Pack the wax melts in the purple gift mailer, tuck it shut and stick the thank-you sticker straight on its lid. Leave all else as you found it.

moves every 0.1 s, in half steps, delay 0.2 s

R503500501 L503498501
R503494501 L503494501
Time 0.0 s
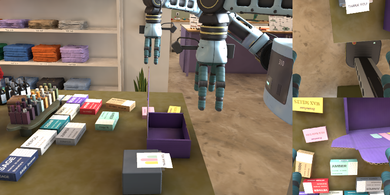C521 R506551507500600500488500401112t519434631i519566631m481566631r481434631e575509538 L535551396500600500512500599112t519566631i519434631m481434631r481566631e595503349

R503484501e497486497 L503484501e496484501
R503468501e497470499 L503468501e498468501
R504450501e497452499 L503450501e498450501
R505434502e499444496 L504434501e499440504
R505430502e498442494 L504430501e499438504
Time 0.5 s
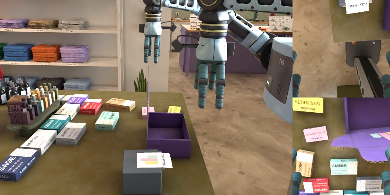C521 R506549507500600500488500401112t519434631i519566631m481566631r481434631e575508538 L535549396500600500512500599112t519566631i519434631m481434631r481566631e595501349

R503434501e498442494 L503432501e498438505
R503436501e498442494 L503436501e497438503
R503440501e497442497 L503440501e497440503
R503440501e497442497 L503440501e497440503
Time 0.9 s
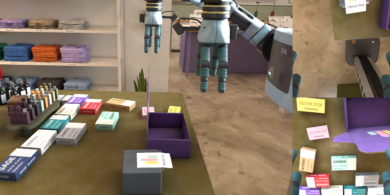C521 R506539507500600500488500401112t519434631i519566631m481566631r481434631e575499538 L535539396500600500512500599112t519566631i519434631m481434631r481566631e595492349

R503440501e497444499 L503440501e496440501
R503440501e497442499 L503440501e496440501
R503440501e497442499 L503440501e496438501
R503448501e498442501 L503448501e496440501
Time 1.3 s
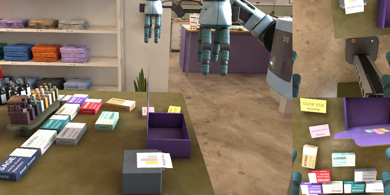C521 R506530507500600500488500401112t519434631i519566631m481566631r481434631e575490538 L535530396500600500512500599112t519566631i519434631m481434631r481566631e595483349

R504460501e499452503 L503460501e496450499
hold
hold
hold
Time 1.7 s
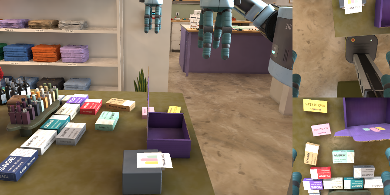C521 R506522507500600500488500401112t519434631i519566631m481566631r481434631e575481538 L535522396500600500512500599112t519566631i519434631m481434631r481566631e595474349

hold
hold
B499498507
B497493523
B494487541
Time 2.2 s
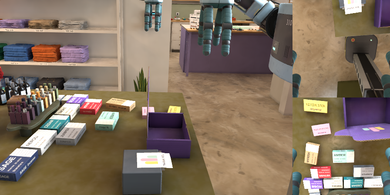C521 R506521507500600500488500401112t519434631i519566631m481566631r481434631e575479538 L535521396500600500512500599112t519566631i519434631m481434631r481566631e595472349

L508496504 B493482555
B492480559
B493482555
B494486542
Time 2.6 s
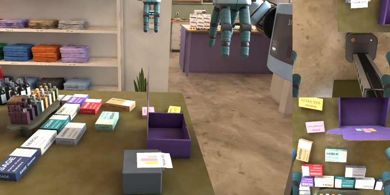C521 R504521497500600500498500400112t519434631i519566631m481566631r481434631e570479536 L543521390500600500502500600112t519566631i519434631m481434631r481566631e608472349

B497493524
hold
hold
hold
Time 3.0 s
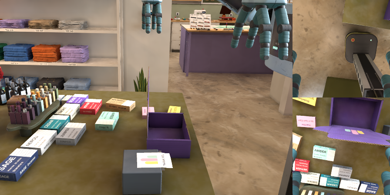C521 R503520487500600500510500401112t519434631i519566631m481566631r481434631e563479532 L556520386500600500489500599112t519566631i519434631m481434631r481566631e624472352

hold
R506496506
hold
hold
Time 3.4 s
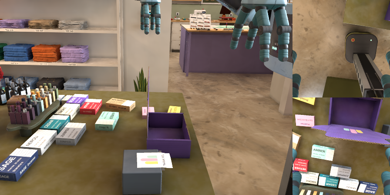C521 R502521486500600500510500401112t519434631i519566631m481566631r481434631e563479532 L555520385500600500489500599112t519566631i519434631m481434631r481566631e625472352

hold
hold
hold
hold
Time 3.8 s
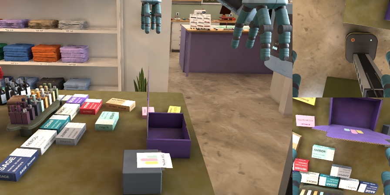C521 R502520486500600500510500401112t519434631i519566631m481566631r481434631e563479532 L555520385500600500489500599112t519566631i519434631m481434631r481566631e624472352

R515516531474492505500t500502500i500498500m500498500r500502500 L492508507523488500500
R524534557450484509500t500512500i500488500m500488500r500512500 L479518512546478499500
R534550579430478518500 L468526517567468498500
R538556586422476525500t500508500i500492500m500492500r500508500 L464528523576466499500
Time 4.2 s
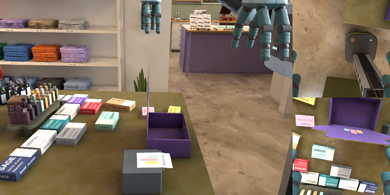C521 R503522487499600495512496401112t519436631i519564631m481564631r481436631e564480540 L555521385500600505487495599112t519566631i519434631m481434631r481566631e624474350

R541558588421478535500t500506501i500490502m500490502r500510502 L464530523579464502500
R543558582424480545500t500502500i500497500m500497500r500503500 L465532522578464507500
R544560578430484556500t500507501i500489501m500489501r500511501 L467536520580464511500
R542562574437488564500t500500499i500501498m500501498r500499498 L465538522579464513500
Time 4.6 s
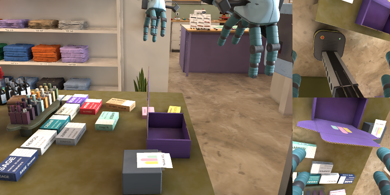C521 R507530499489590457527461412087t519448632i519551632m481551632r481449632e577494571 L549525389496590543470458586112t519566631i519434631m481434631r481566631e625486343

R542566574446492571500t500506500i500491500m500491500r500509500 L464542525580464517500
R542570572457496578500t500497499i500505499m500505499r500495499 L462544530579462520500
R542574572469502582500 L461546534576460525500
R541576570481506585500e648578519 L459548540573458528500
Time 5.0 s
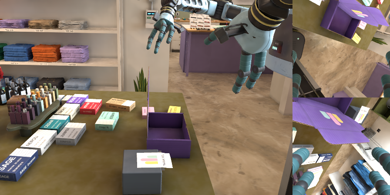C521 R512538509471567432546447429080t519451632i519547632m481547632r481453632e594509585 L543530393483569570461429559112t519566631i519434631m481434631r481566631e628500338

R540578567496512586500 L456554545568456532500
R539582565508518586500 L450560553561450536500e525610512
R537586559525522580500e617582477 L442570564546440535500e515608518
R535584553535526572500e607586466 L438576572529434530500
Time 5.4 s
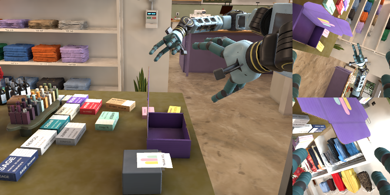C521 R517549519446538424566462435087t519448631i519551631m481551631r481449631e618522590 L536536399459534585464409519112t519566631i519434631m481434631r481566631e634521336

R530568538537522553500e578562469 L449562566512444517500
R521548524533516533500e554538477 L467540552500460506500
R514532516525510519500e530516488 L481522538493474498500
R512524511521508512500 L489514523489480493500
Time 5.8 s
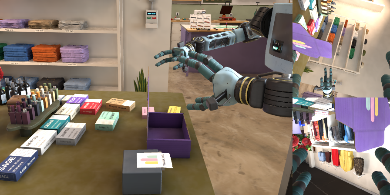C521 R522561528426522437565499424088t519448631i519552631m481552631r481448631e635535586 L526547408431508572478403490112t519566631i519434631m481434631r481566631e634537339

R510522509520508508500 L490512520489484493500
R510520509520508508500 L492512513489484491500
R510520509518508509500 L491510510489482491500
R510520509518506509500 L492514507488482489500
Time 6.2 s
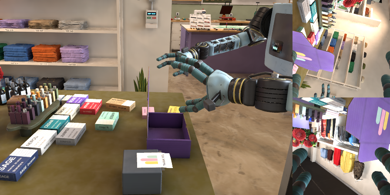C521 R524566531421522444560515421088t519448631i519552631m481552631r481448631e639537584 L523550414423512563478403491112t519566631i519434631m481434631r481566631e629532338

R513528513528508507500 L487516511485478482500
R517540518542512505500 L484522520478476472500
R519550519555514500500 L480526528471474459500
R518556517561514494500e423376539 L483528531467474448500
